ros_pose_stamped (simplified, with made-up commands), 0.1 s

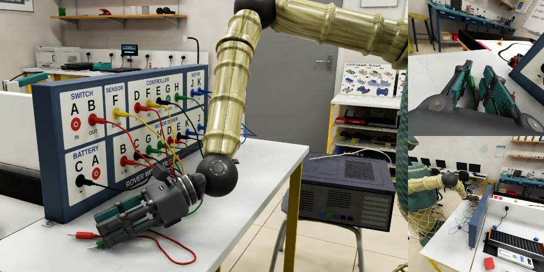R 665 386 885, 64 70 -33, 74 -67 0, 27. Camera 224 888 1233, 42 -87 -25, -90 -44 1
pose: {position: {x: 0.6652, y: 0.3864, z: 0.8850}, orientation: {x: -0.746, y: -0.328, z: -0.530, w: 0.235}}
gripper: {position: 0.0268}

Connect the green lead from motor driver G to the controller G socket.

pose: {position: {x: 0.6645, y: 0.3859, z: 0.8818}, orientation: {x: -0.746, y: -0.328, z: -0.530, w: 0.235}}
